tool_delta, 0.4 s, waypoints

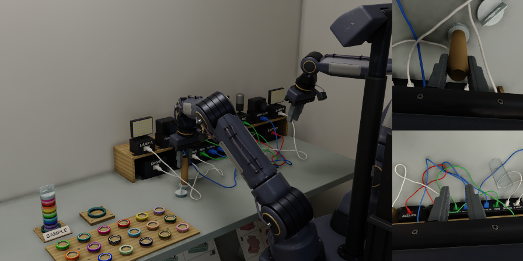R 355 545 1676, -19 95 24, -79 0 -61, 22. L -43 701 1613, -8 99 11, -79 0 -62, 26. Base. Camera 1593, 0 34 94, 100 0 0

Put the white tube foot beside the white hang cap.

R500500500 L500500500500500500520 B500500500
